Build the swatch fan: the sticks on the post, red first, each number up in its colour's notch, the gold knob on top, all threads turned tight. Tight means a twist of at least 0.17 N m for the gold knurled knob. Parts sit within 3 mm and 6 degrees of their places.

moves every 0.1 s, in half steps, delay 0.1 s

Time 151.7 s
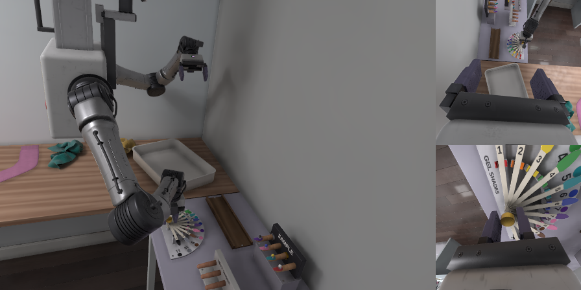C526 R484690463500600500589500545032e472620386 L488577563526560424405504470094e433610631

R500500500500384500500
R500500500500384500500
R500500500500382500500
R500500500500382500500
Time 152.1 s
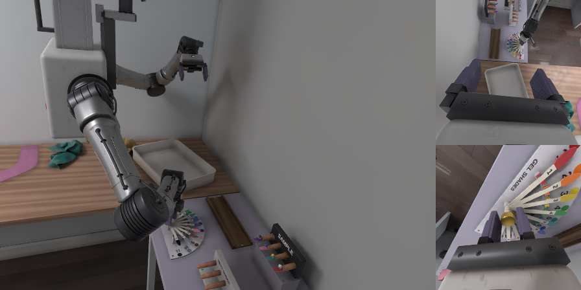C526 R484690463500600500523500597032e475616386 L488577563526560424405504470094e433610631

R500500500500384500500e518482505
R500500500500384500500
R502500500500388500500
R500500500500404502500
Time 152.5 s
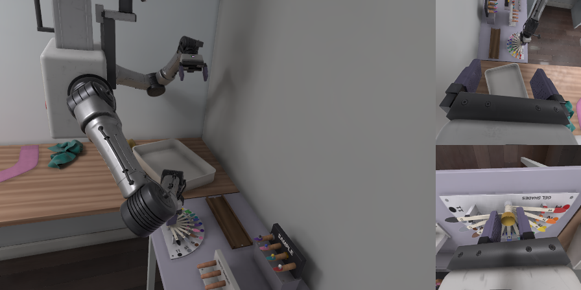C526 R484690463501600500440500580032e478613387 L488577563526560424405504470094e433610631

R500500498500426502469
R500500500500458500500
hold
hold
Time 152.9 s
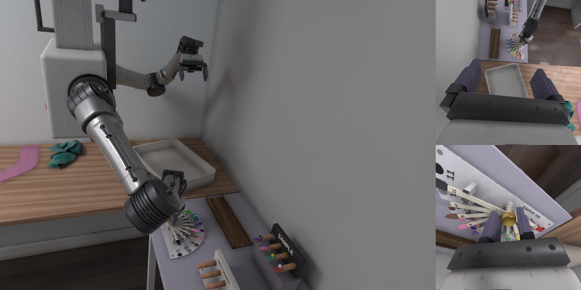C526 R484690463500600500407500536032e480611388 L489577563526560424405504470094e433610631

hold
R502500498500500500500
hold
hold
R502500498500528500500
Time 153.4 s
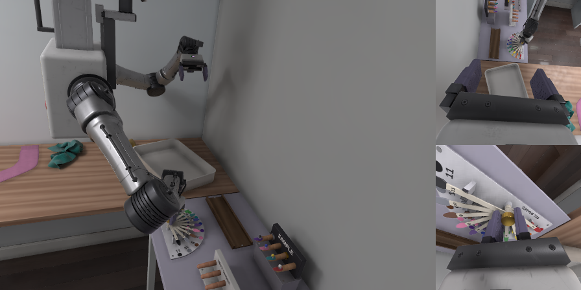C526 R483690463500600500406500535024e480611388 L488577563526560424405504470094e433610631

R502500498500562500500
R502500500500590500500
R502500500500608500500
R502500500500614500500
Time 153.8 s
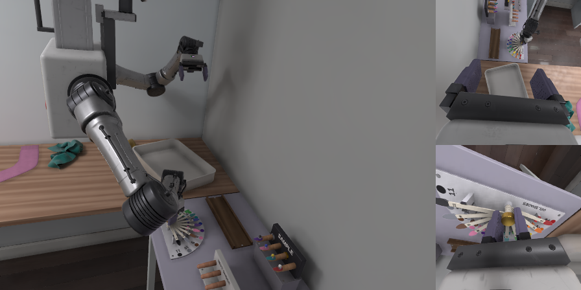C526 R483690463500600500428500569024e479613388 L488577563526560424405504470094e433610631

R500500500500616500500
R500500500500616500500
R500500500500616500500
R500500500500616500500
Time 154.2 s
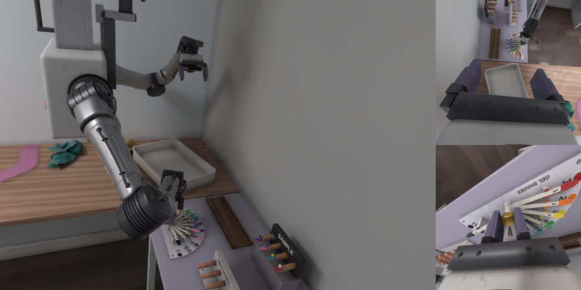C526 R483690463500600500506500600024e476616387 L488577563526560424405504470094e433610631

R502500500500616500500
R502500502500616500500
R502500502500616500500
R502500502500616500500e490512501
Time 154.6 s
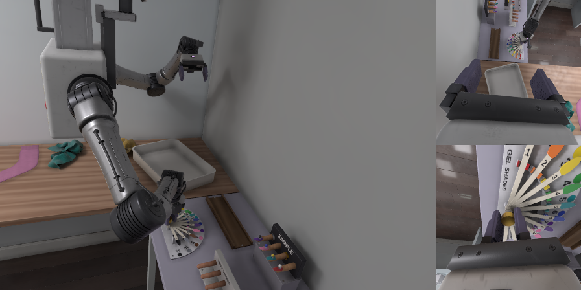C526 R483690463500600500580500560024e472619386 L488577563526560424405504470094e433610631

R502500502500616500500
R502500502500618500500
R502500502500616500500
R502500502500616502500
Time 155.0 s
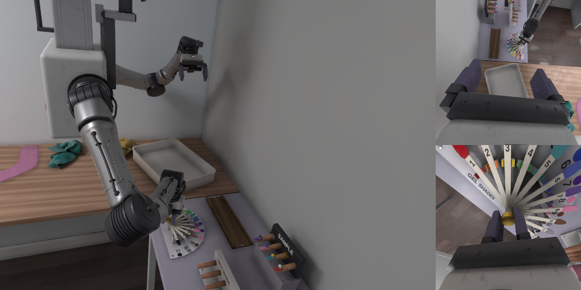C526 R483690463500600500597500477024e469622385 L488577563526560424405504470094e433610631

R504500503500616502500
R504500503500616500500
R504500503500616500500
R504500503500618500500
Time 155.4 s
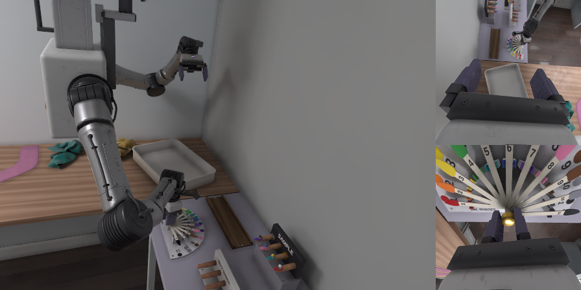C526 R483690463500600500545500411024e465626385 L488577563526560424405504470094e433610631

R504500501500618500500
R504500501500616500500e475524504
R504500501500616500500
R504500501500616500500
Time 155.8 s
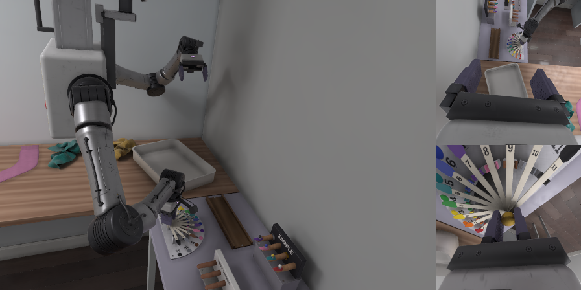C526 R483690463500600500461500408024e459632386 L488577563526560424405504470094e433610631

R504500501500616500500
R504500501500616500500
R504500501500614500500
R502500500500598500500e461536519
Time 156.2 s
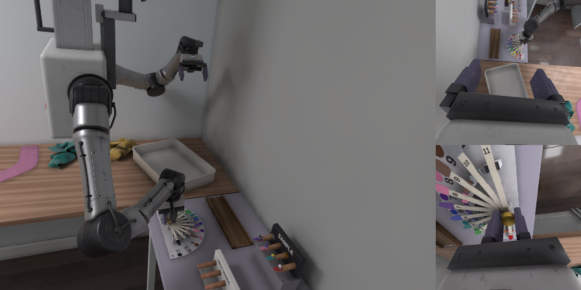C526 R483690463500600500404500471024e450640389 L488577563526560424405504470094e433610631

R502500500500574500500e460534523
R502500498500542500500
hold
hold
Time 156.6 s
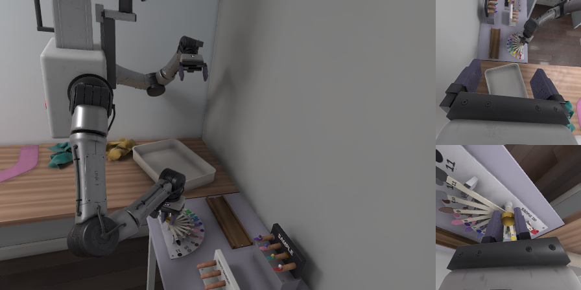C526 R483690463500600500404500526024e442647393 L488577563526560424405504470094e433610631

R502500500500500500510
R502500500500500500508
hold
hold
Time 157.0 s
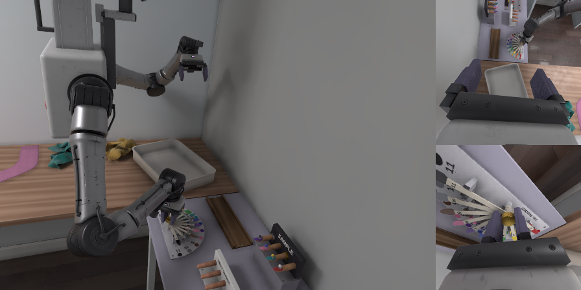C526 R483690463500600500404500528029e442647393 L488577563526560424405504470094e433610631

R498500500500494500500
R498500500500470500500
R500500500500440500500
R502500500500412500500
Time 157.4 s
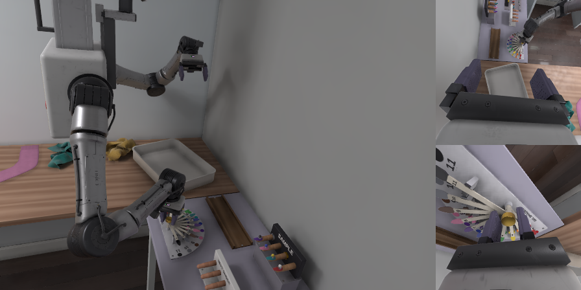C526 R483690463500600500402500519032e443646392 L488577563526560424405504470094e433610631

R502500500500394500500
R500500500500386502500
R500500500500384502500
R500498500502384500500
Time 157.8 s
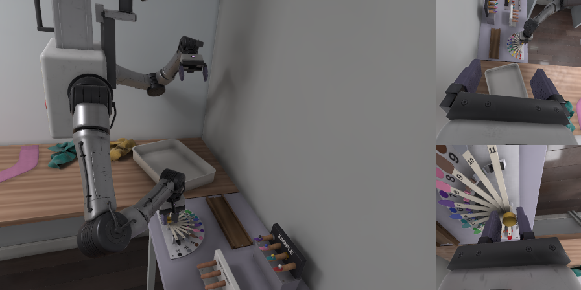C526 R484690463500600500415500447032e452638388 L488577563526560424405504470094e433610631

R500498500502384500500
R498500500500384500500
R500500500500384500500
R500500500500384500500
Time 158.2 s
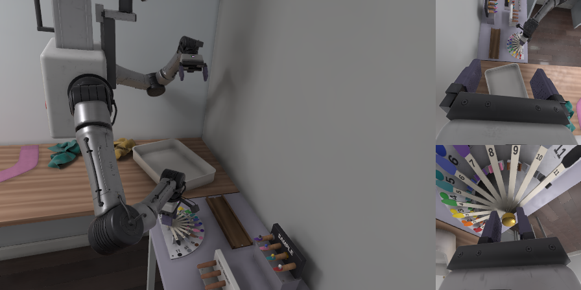C526 R484690463500600500486500401032e460631386 L488577563526560424405504470094e433610631

R500500500500384500500
R500500500500384500500
R500500500500384500500
R500498500500384500500
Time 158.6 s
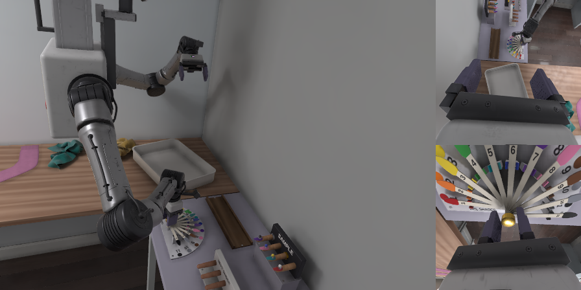C526 R484690463500600500567500426032e465625386 L488577563526560424405504470094e433610631

R500498500500384500500
R500500500500384500500
R500500500500384500500
R500500500500384500500
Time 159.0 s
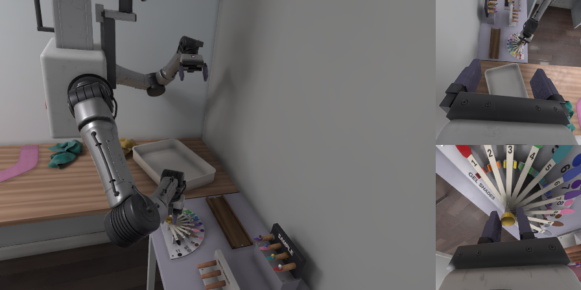C526 R484690463500600500600500503032e470621386 L488577563526560424405504470094e433610631

R500500500500384500500
R500500500500384500500
R500500500500384500500
R500500500500384500500
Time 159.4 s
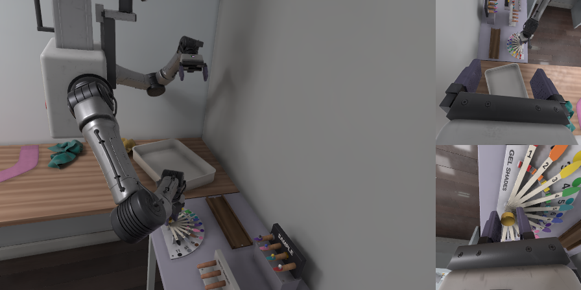C526 R484690463500600500562500579032e473618386 L488577563526560424405504470094e433610631

R500498500500384500500
R500498500500384500500
R500500500500384500500
R500500500500384500500
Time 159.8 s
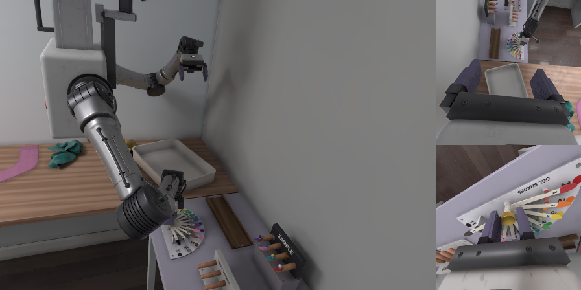C526 R484690463500600500480500598032e476615387 L488577563526560424405504470094e433610631

R500500500500386500500
R500500500500402500500
R500500500500426500469
R500500500500458500500
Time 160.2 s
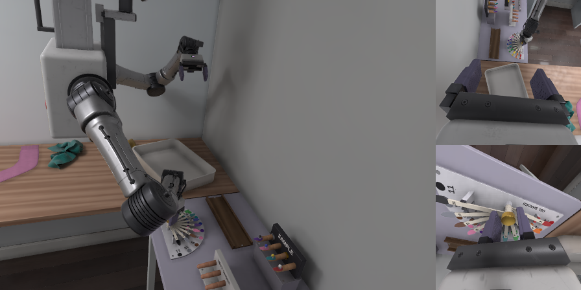C526 R484690463500600500415500552032e479613388 L488577563526560424405504470094e433610631

hold
hold
hold
hold
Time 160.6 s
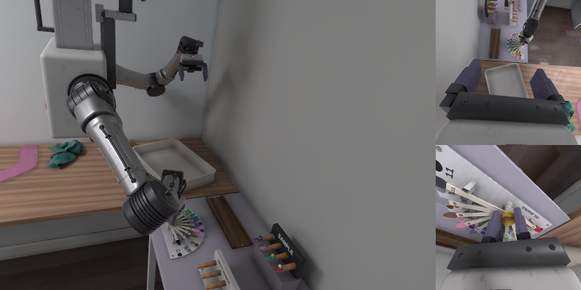C526 R483690463500600500406500535024e479612388 L488577563526560424405504470094e433610631

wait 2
R502500498500528500500e502498500
R502500498500562500500
R502500498500588500500
R502500500500606500500
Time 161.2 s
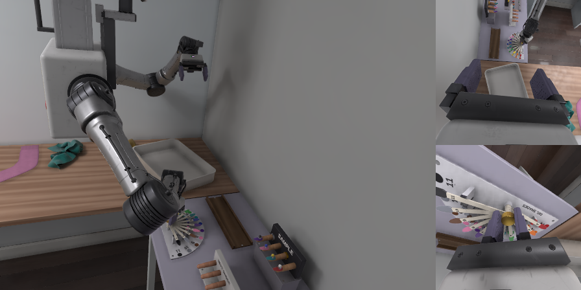C526 R483690463500600500416500555023e479612388 L488577563526560424405504470094e433610631

R502500500500616500500
R500500500500618500500
R500500500500616500500
R500500500500616500500
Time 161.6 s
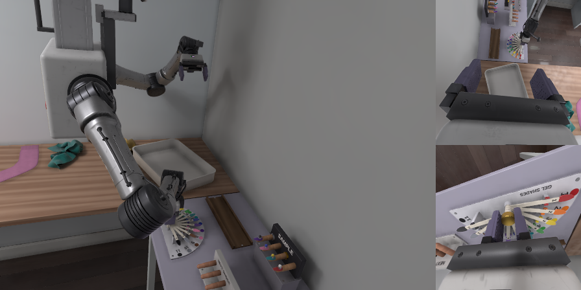C526 R484690463500600500484500599023e476615387 L488577563526560424405504470094e433610631

R500500500500616500500
R500500502500612500500
R500500500500466500500
hold
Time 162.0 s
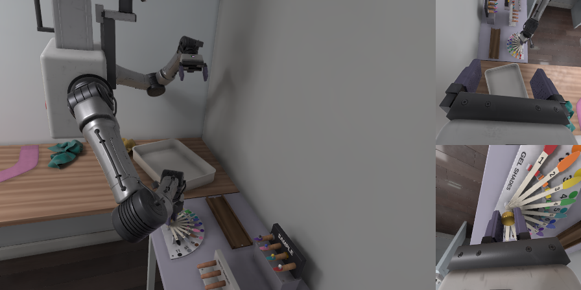C526 R483690463500600500563500578023e473618386 L488577563526560424405504470094e433610631

hold
hold
hold
R500500500500512500500
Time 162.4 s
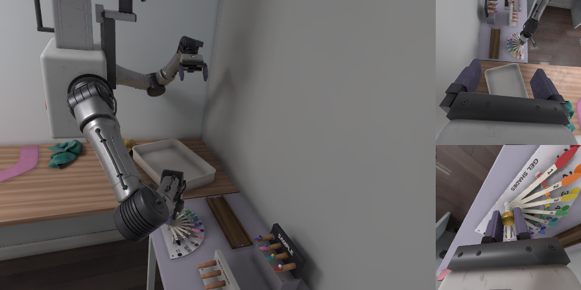C526 R483690463500600500533500594023e474617386 L488577563526560424405504470094e433610631

R500500500500528500500
R500500500500544500500
R500500500500554500500
R500500500500558500500
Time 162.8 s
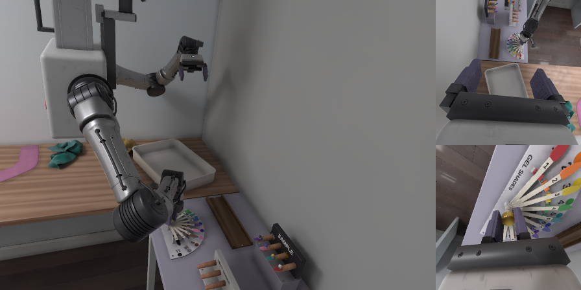C526 R483690463500600500549500587023e474617386 L488577563526560424405504470094e433610631

R500500500500558500500
R500500500500558500500
R500500500500556500500
R500500500500548500500
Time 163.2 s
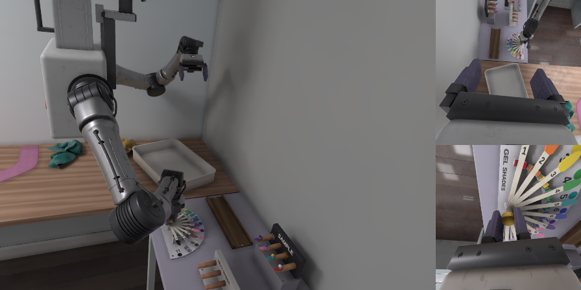C526 R483690463501600500580500560024e472619386 L488577563526560424405504470094e433610631

R500500502500538500500
R500500502500524500500
hold
hold
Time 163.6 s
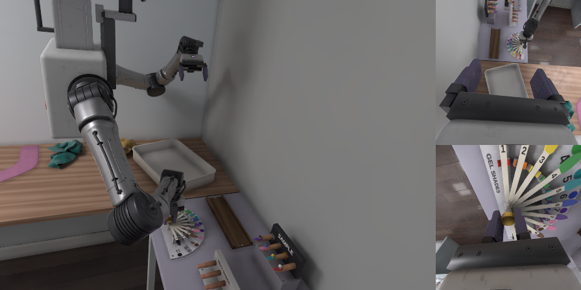C526 R483690463501600500593500538023e471620386 L488577563526560424405504470094e433610631

R500500500500504500516
hold
hold
hold
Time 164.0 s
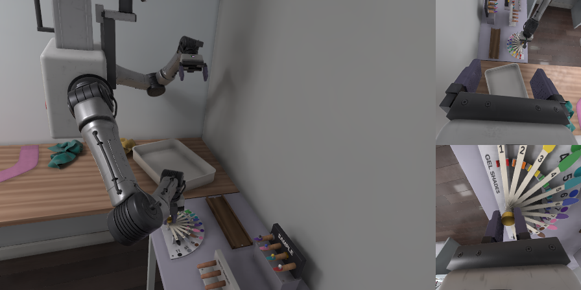C526 R483690463501600500593500536027e471620386 L488577563526560424405504470094e433610631

hold
hold
R500498500
R500490500
R500476500
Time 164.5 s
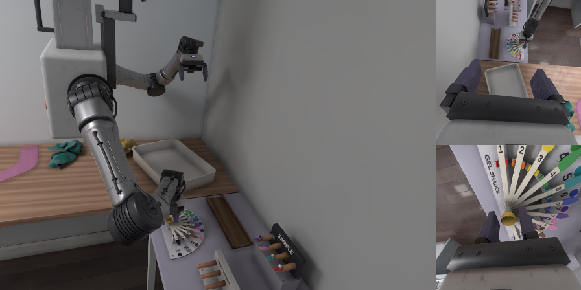C526 R483690463500600500593500535039e471620386 L488577563526560424405504470094e433610631

R500450500500500498500
R500432500501498492500
R496436499503498480500
R492450499504500472500
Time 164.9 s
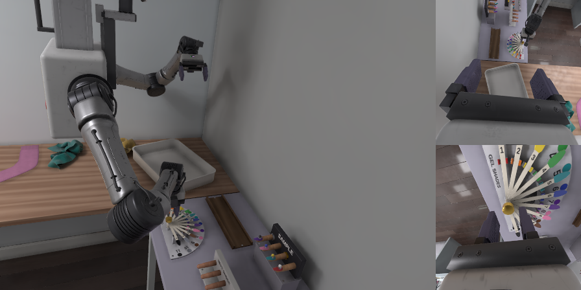C526 R483680463503600500593497536039e472616384 L488577563526560424405504470094e433610631

R492470499503500476500
R496484499502500486500
hold
hold
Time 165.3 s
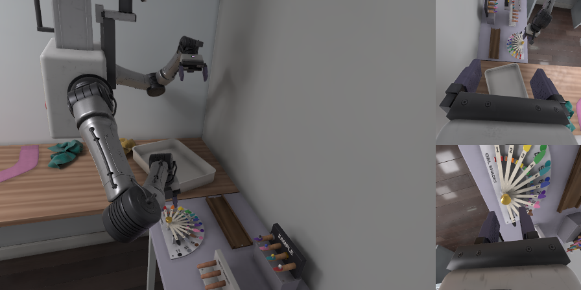C526 R482672463519598502591481536039e470613381 L488577563526560424405504470094e433610631

hold
hold
hold
hold
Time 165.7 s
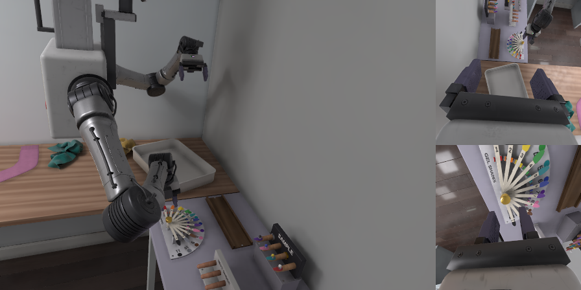C526 R482672463520598502591481536039e470613381 L488577563526560424405504470094e433610631

hold
hold
hold
hold
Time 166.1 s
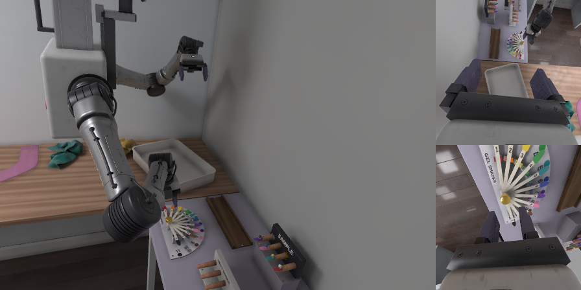C526 R482672463519598502591481536039e470613381 L488577563526560424405504470094e433610631

done
